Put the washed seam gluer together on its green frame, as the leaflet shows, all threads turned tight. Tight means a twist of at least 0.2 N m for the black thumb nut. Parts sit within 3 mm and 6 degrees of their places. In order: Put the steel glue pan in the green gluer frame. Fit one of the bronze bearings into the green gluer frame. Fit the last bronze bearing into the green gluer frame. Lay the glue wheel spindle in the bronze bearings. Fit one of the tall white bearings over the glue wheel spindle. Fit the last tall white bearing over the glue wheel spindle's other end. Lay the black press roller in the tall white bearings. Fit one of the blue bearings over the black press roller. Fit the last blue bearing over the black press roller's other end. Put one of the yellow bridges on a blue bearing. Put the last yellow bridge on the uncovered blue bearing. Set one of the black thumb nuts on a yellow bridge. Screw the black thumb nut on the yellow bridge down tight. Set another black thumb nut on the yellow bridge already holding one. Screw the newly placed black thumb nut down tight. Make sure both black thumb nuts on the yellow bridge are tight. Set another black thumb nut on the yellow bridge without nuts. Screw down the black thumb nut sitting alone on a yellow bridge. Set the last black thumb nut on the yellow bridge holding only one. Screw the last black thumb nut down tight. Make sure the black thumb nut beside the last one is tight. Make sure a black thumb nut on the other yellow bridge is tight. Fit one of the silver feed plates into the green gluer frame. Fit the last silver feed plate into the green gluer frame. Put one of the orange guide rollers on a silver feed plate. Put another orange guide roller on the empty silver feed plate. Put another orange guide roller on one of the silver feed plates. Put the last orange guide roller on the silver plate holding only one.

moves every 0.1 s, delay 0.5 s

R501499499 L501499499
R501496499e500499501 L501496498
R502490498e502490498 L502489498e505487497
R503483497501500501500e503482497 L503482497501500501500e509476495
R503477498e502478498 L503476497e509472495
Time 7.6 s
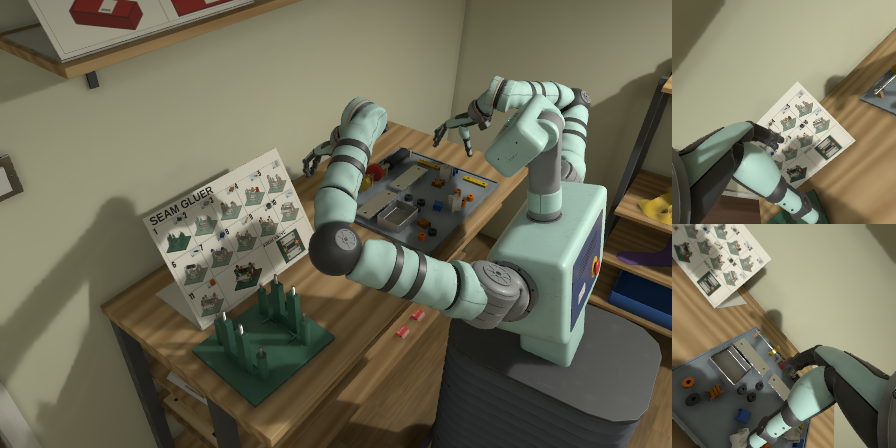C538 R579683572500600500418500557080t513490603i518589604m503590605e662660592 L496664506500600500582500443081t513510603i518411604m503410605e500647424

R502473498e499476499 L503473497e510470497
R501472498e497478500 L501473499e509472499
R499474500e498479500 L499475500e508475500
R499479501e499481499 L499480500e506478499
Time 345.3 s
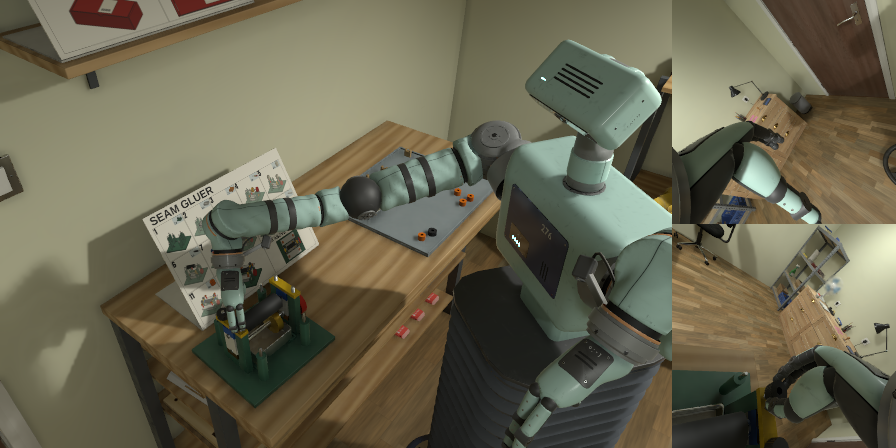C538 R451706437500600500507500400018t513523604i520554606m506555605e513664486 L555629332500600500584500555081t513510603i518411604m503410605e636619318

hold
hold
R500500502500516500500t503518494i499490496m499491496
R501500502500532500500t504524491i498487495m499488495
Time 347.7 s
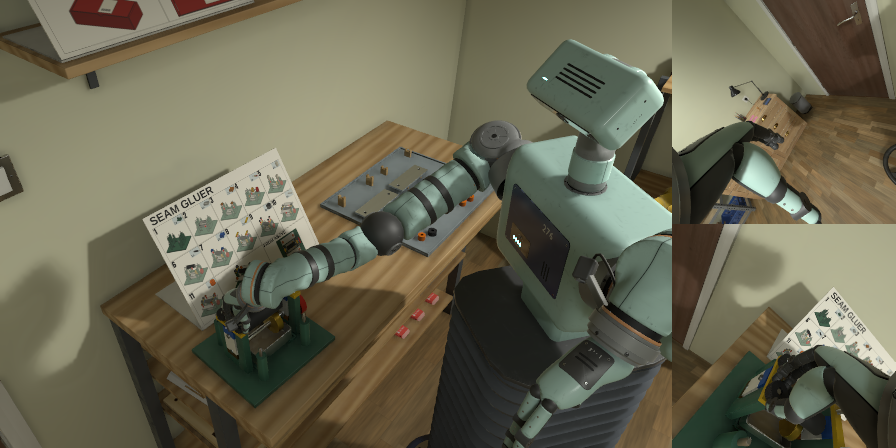C538 R450708437500600500430500571020t512521605i522554605m505555605e523675470 L555629332500600500584500555081t513510603i518411604m503410605e636618318

R501498501499453500500
R501498501499453500500i499501500
R501498501499452500500
R501498501499452500500
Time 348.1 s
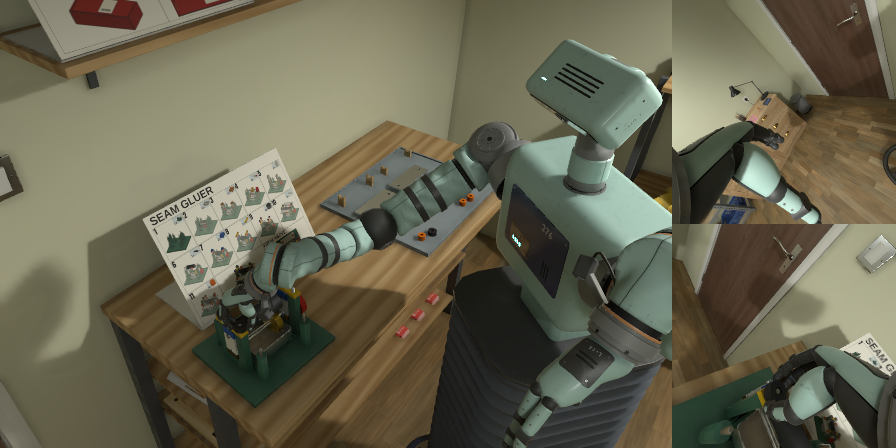C538 R451709437500600500401500512026t512519605i522557605m505558605e522684489 L556629332500600500584500555081t513510603i518411604m503410605e636619318

R501498502499453500500
R501497502499453500500
R501498501499455500500t500506500i500495500m500496500
R500498500499460500500
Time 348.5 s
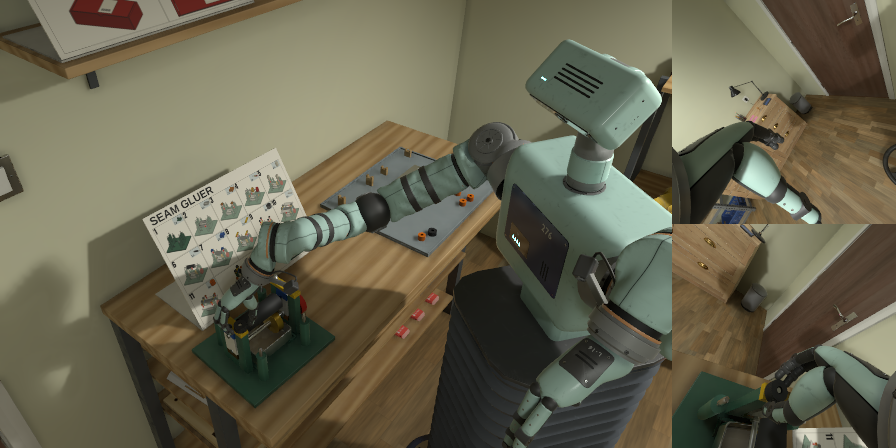C538 R451709437501600501417501444030t512518605i521561605m505560605e520682501 L556629332500600500584500555081t513510603i518411604m503410605e636619318

R501498500499465501500i500495500m500496500
R502498501500479501500t500501500i499499500m501500500
R502498502501497500500t501510497i499495499m500497499
R501498503501517500500t502521493i498491497m500492497
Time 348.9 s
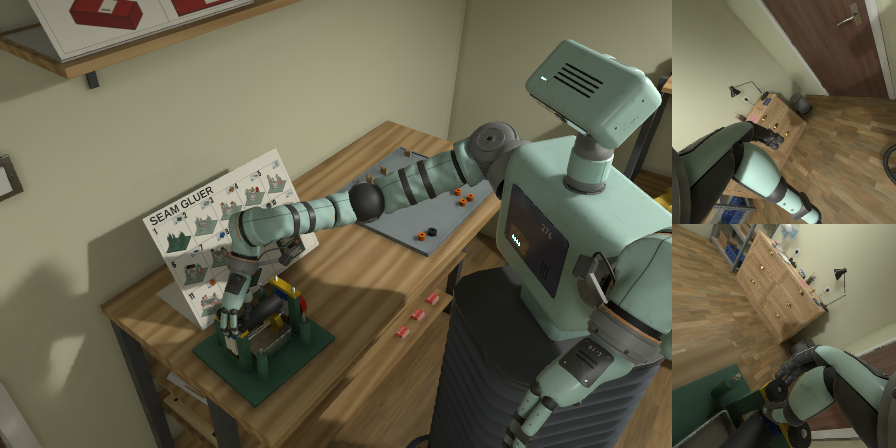C538 R451709438501600500474501403028t513519605i520559605m505560605e516674497 L555629332500600500584500555081t513510603i518411604m503410605e636619318

R501498502500533500500t503526490i498487496m499489496
R502498502499542500500t503524491
R502498501500548500500i498486495m500490496
R502498501500552500500t503522492e510519512
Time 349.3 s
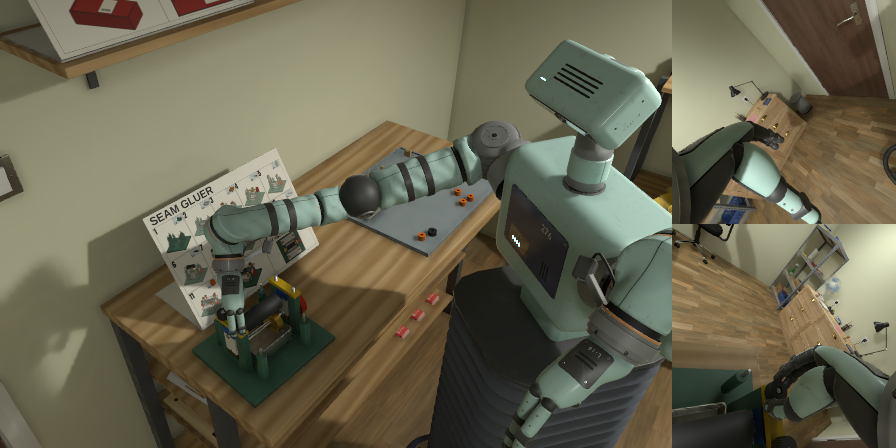C538 R450708437500600500505500400021t513522605i520556605m505556605e513664489 L555629332500600500584500555081t513510603i518411604m503410605e636619318

R501499500499553500500t503520493i498487496m500491497
R501499500500553500500t503518494i499489497m500492497
R501498501500554500500t503517495i499490498m500494498
R501498501500554500500t503515496i499492498
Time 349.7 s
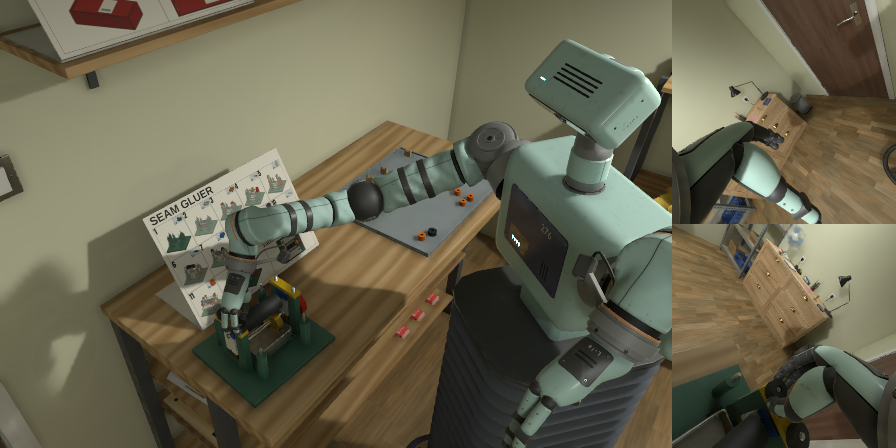C538 R451709438501600501447501415018t512525604i520556605m505555604e517677502 L555629332500600500584500555081t513510603i518411604m503410605e636619318

R500499501501554500500t504513496i498493498m500495498
R500499501502554500500t504511497i498494498m500496499
R500498501501553500500t504510497i499495498m500498499
R501499501501542500500t502506499i500498500m500499500
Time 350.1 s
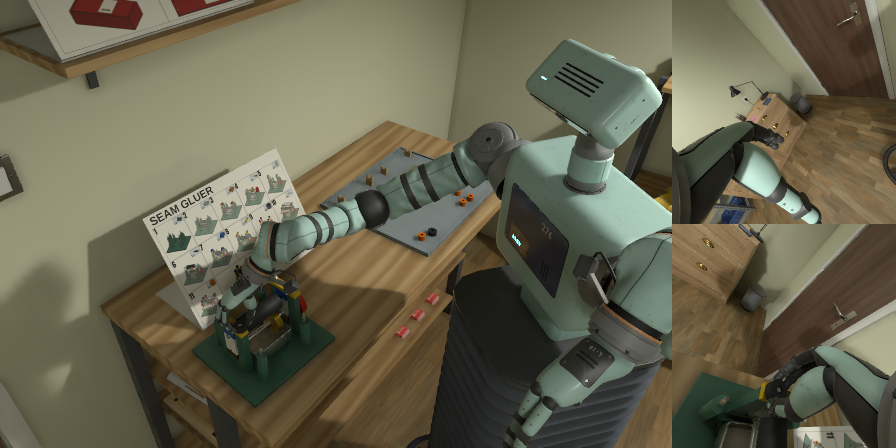C538 R451709438501600499402501480018t511524604i521555605m505555605e520682498 L556629332500600500584500555081t513510603i518411604m503410605e636618318

R502499501502521500500t500502500i501500500m500500499
R501498501501495500500t500501500i500501500m500501500
R501498502501469499500t500499500i500502500m500501500e497519531
R501499503501452500500t501499500i500502500m500502500
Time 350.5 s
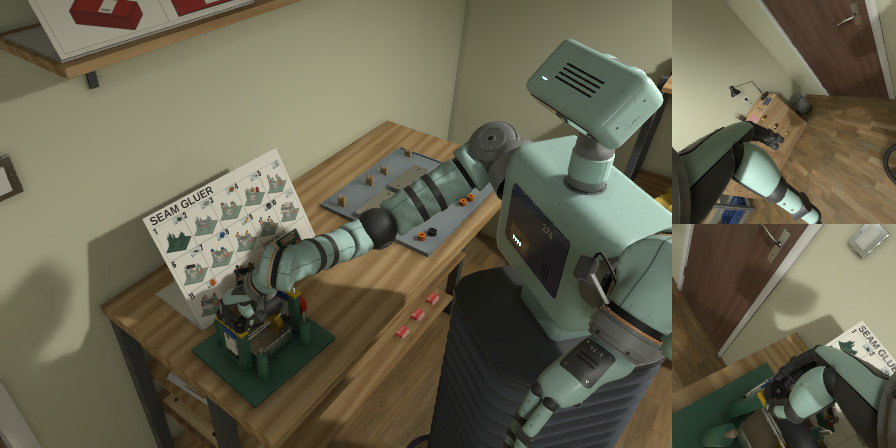C538 R450708437500600498419501558020t512522605i520554605m505554604e523678476 L556629332500600500584500555081t513510603i518411604m503410605e636618318

R502500502500447500500t500498500i500503500m500503500
R502499502500446499500t500496500i500504500m500503500
R501499502500446499500
R501499501500446500500t501498499
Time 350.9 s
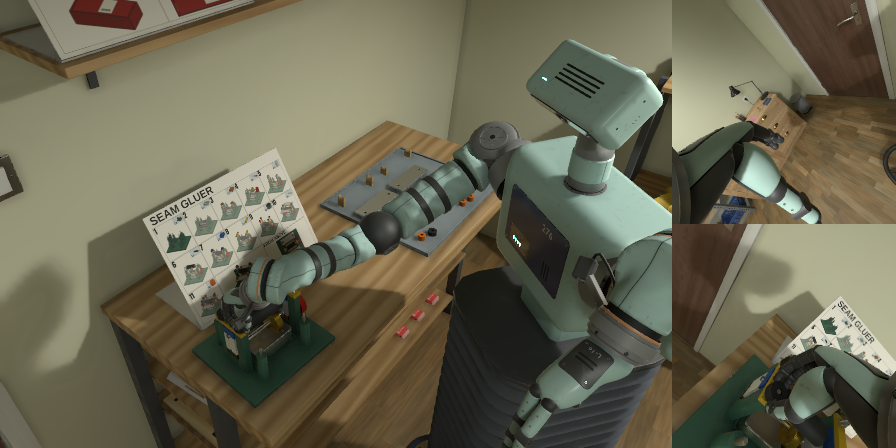C538 R450708437500600500417500556022t511521605i520556605m505556605e522679477 L555629332500600500584500555081t513510603i518411604m503410605e636618318

R501498501499446500500t501500500m500501501
R500498502499446499500t501501500
R499498502499447499500m500501500
R499497502499450500500t501506500i500495500m500495500
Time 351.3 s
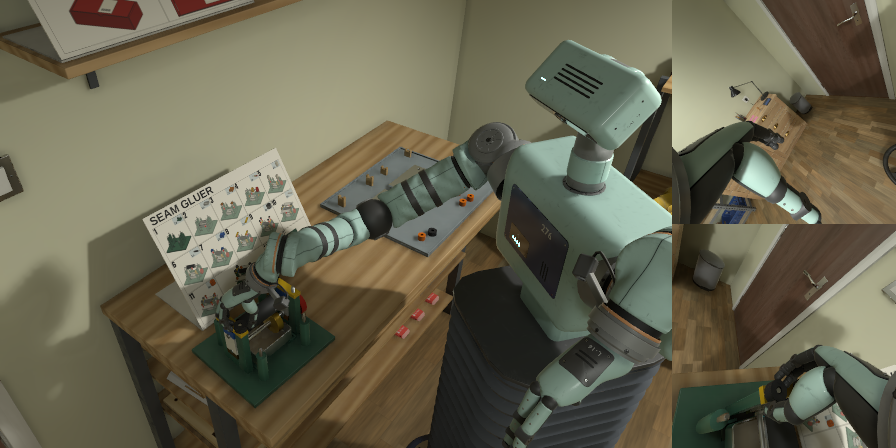C538 R451709437500600500401500488028t511518605i520559605m505559605e521683493 L556629332500600500584500555081t513510603i518411604m503410605e636619318

R500498501499456500500
R500498500499460500500t500505500i500494500m500495500
R502498500499472500500t500503499i499498499m500499499
Rt501511497i499494498m500496498
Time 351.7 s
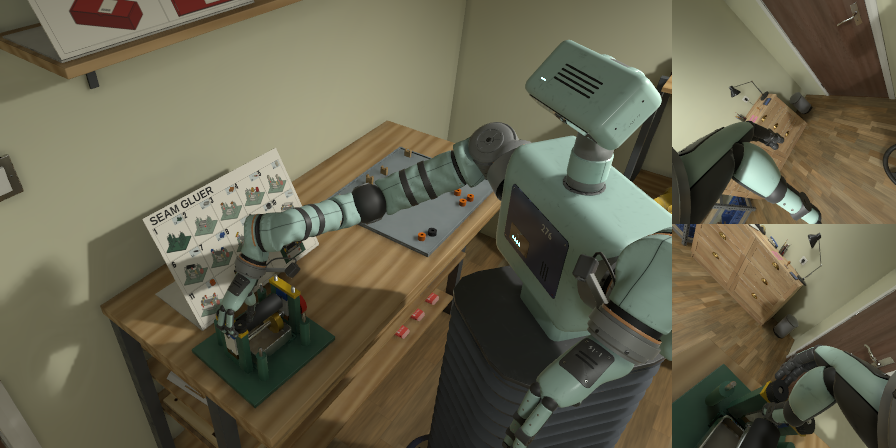C538 R451709438501600501450501414030t512517605i520560605m505560605e517677502 L556629332500600500584500555081t513510603i518411604m503410605e636619318

R501498502501509501500t502521492i498492497m500492496
R501498503501528501500t502525490i499490497m499491496
R502498502500539500500t502525490i498488496m499489496
R502498501500546500500t502524491
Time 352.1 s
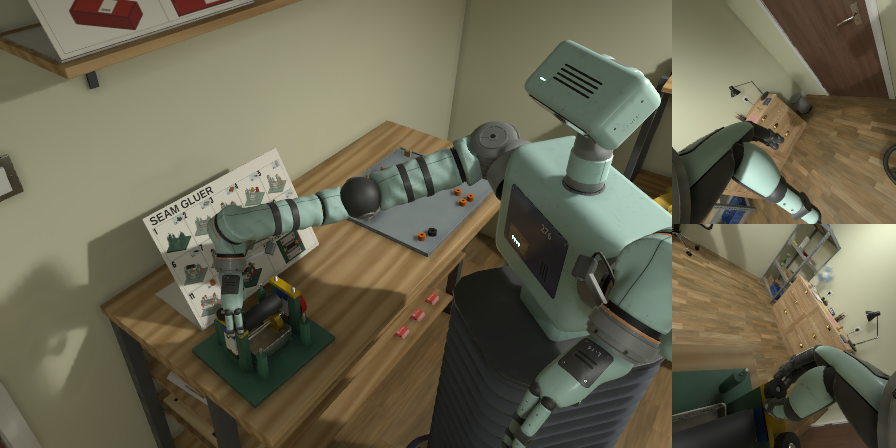C538 R450709437501600499505499400021t513522605i520556606m505555605e513664489 L555629332500600500584500555081t513510603i518411604m503410605e636619318

R501498501500551500500t503523491
R501498501499553500500t503522492
R501498501499553500500t502520493i499489497m500491496
R501498501499553500500t502519494i499490498e505508478
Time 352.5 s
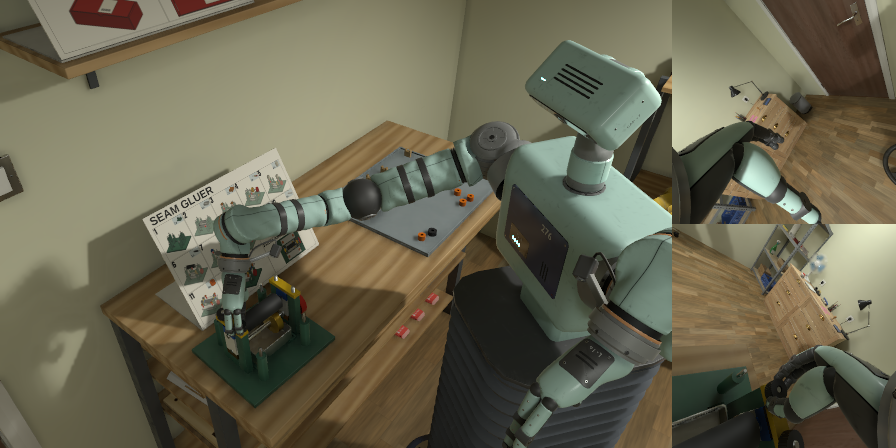C538 R451709438500600501471501404017t513525604i520555605m505555604e516674499 L556629332500600500584500555081t513510603i518411604m503410605e636619318

R501498501500554500500t502517494i499491498m500492497
R500498501500554500500t502516495i498493498m500493498
R500498501500554500500t502514496i499494498m500495498
R500498501501554499500t501513496i499495498m500496498
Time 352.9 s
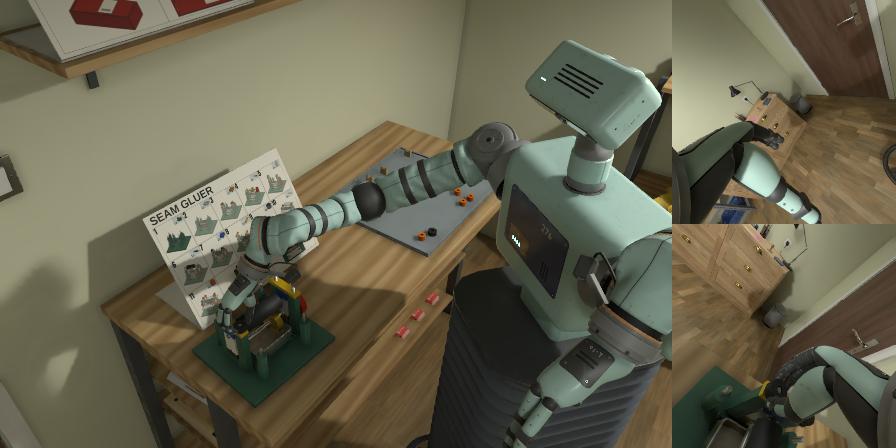C538 R451709437500600501417501445018t513525604i520555605m505554605e518679504 L556629332500600500584500555081t513510603i518411604m503410605e636619318

R501498501501549499500t502513497i499496499
R502498501501530500500t502513497i499497500m500497499
R502498502501511500500t504516495i499496499m500496498
Rm500495498
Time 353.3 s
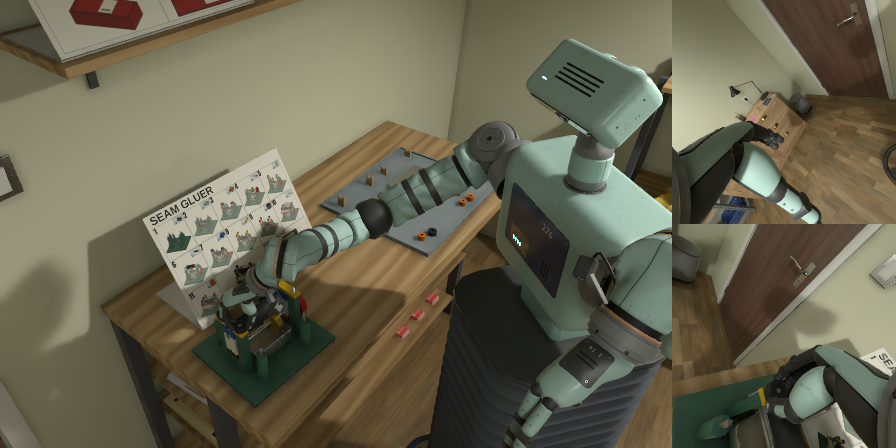C538 R451709437500600499403500523018t512523604i520554605m505554605e520681491 L556629332500600500584500555081t513510603i518411604m503410605e636618318

Rt504513496
R501498502500500500500t503514496
hold
hold
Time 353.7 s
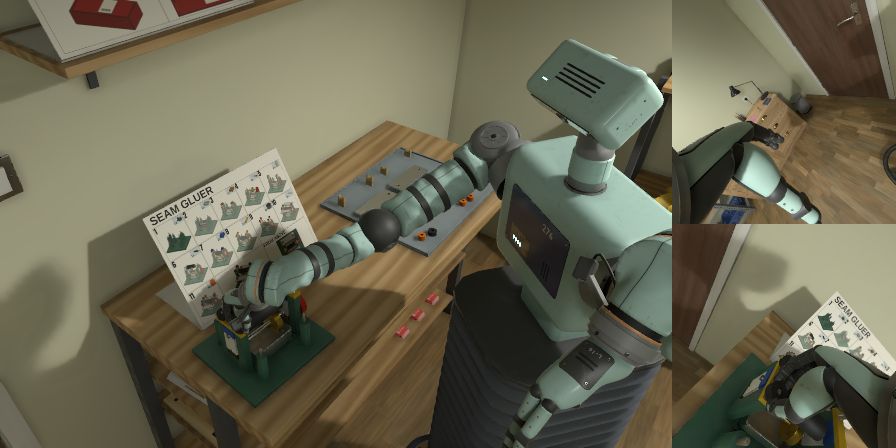C538 R451708437499600500432500573019t511523604i520555605m505554605e522673471 L555629332500600500584500555081t513510603i518411604m503410605e636618318

hold
R501498502500499499500t502512497i500496499m500496499
R501498502500494498500t501505499i500498500m500498500
R501498502500476498500t500499500i500501500m500501500
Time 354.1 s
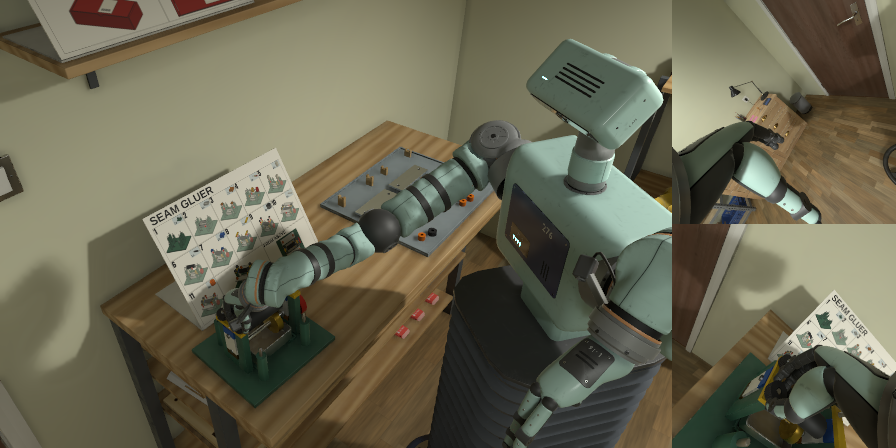C538 R451708437498600500432499573019t512523604i520554605m505554604e522673471 L556629332500600500584500555081t513510603i518411604m503410605e636618318

R501498502500457499500t500499500
R501499502500448499500t500499500i500502500m500502500e495517552
R502500502500446499500t499499500i500503500m500502500
R502500502500445499500t499497500i500504500m500503500
R502499501500445499500
R501499501499446499500t500498500m500502500
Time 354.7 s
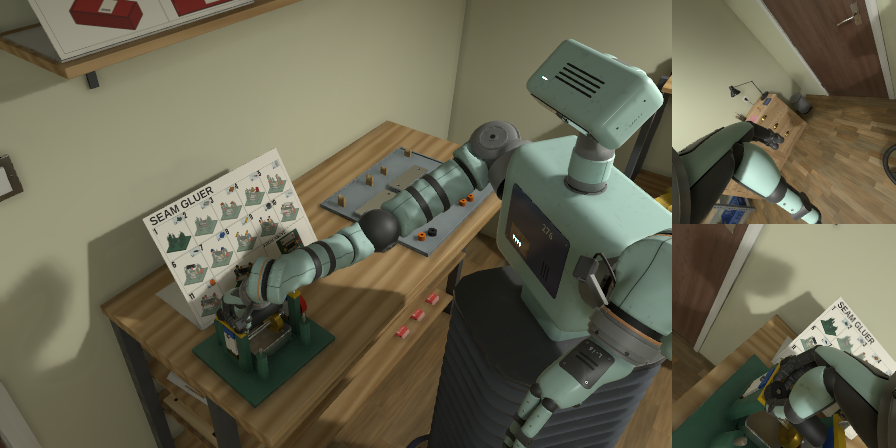C538 R450708437499600500416500554021t512521605i520555605m505555605e522680481 L555629332500600500584500555081t513510603i518411604m503410605e636618318

R500498501499446499500t501500500i500501500m501502500
R500498502499446500500
R500498502499447500500t501505500i500497500m501498501
R500498501499453500500t500506500i500495500m500496501
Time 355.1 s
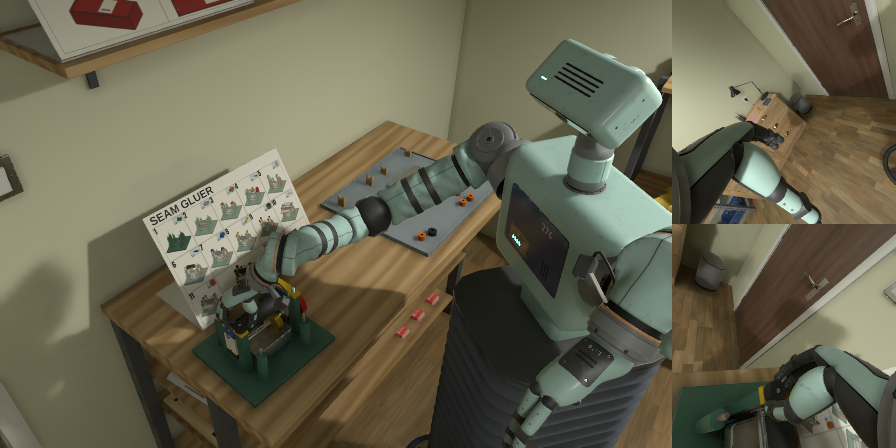C538 R451709437500600501403500476027t512519605i520559605m505558605e520681500 L555629332500600500584500555081t513510603i518411604m503410605e636618318

R500497500499459500500t500506500m500495500
R501498500499467500500t500502500i500499500m500499500
R503498501499482500500t501509497i499496499m500497498
R502498502500500500500t501520493i499492497m499493496
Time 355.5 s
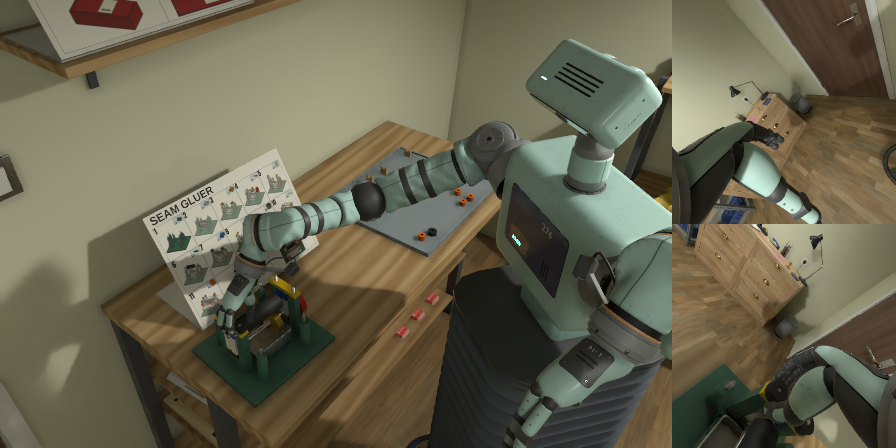C538 R451709437500600501443501418029t512518605i520560605m505560605e518677503 L555629332500600500584500555081t513510603i518411604m503410605e636618318

R501498502501521500500t502523492i499491497m499491496
R501497501500536500500t501523491i499490497m500491496
R502498501500544500500t502523491i498489497m500491497
R502498501500549500500t502525490i498488496m500489496
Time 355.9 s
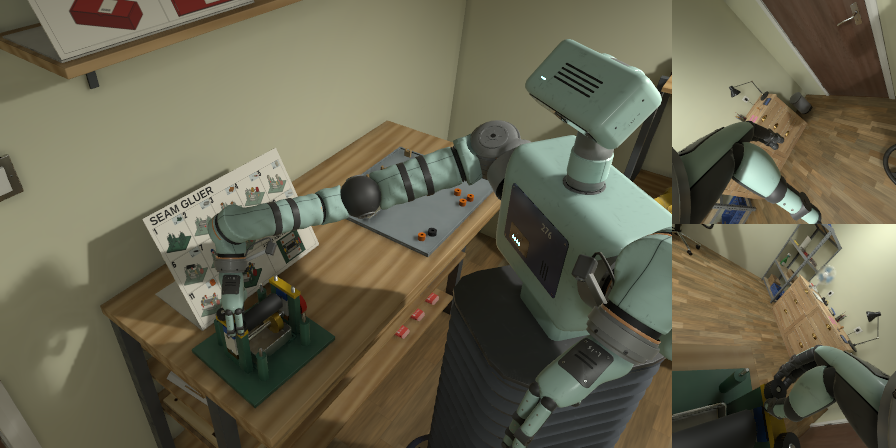C538 R450709437500600500505500400022t513522605i520557605m505556605e513663489 L555629332500600500584500555081t513510603i518411604m503410605e636618318

R502498500499552500500t503523491
R501498500499553500500t503522492i498488497m500489496
R501498500500553500500t503520493i498490498m500490497
R501498501500553500500t503518494i498492498m500492497e504507470
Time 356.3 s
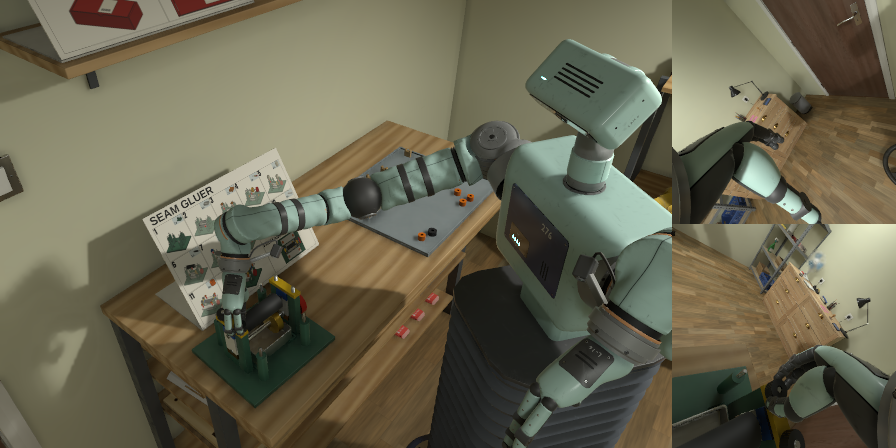C538 R451709438500600501469501405018t512525604i521555605m505555604e516674501 L556629332500600500584500555081t513510603i518411604m503410605e637618318

R500498501500554500500t503516495i498493498m500493498
R500498501500554499500t503513496i498494498m500495498
R500498501500553499500t503511497i498496499m500496499
R500498502501553500500t503510497i499497499m500497499
